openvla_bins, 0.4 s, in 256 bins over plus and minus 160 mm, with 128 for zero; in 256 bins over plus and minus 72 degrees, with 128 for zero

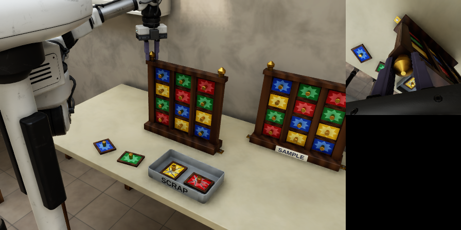R -83 -231 1172, -2 87 49, 94 -16 31, 26. Base. Camera 697, 2 -87 -49

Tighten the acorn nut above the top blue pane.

128 128 128 126 203 170 0 128 128 128
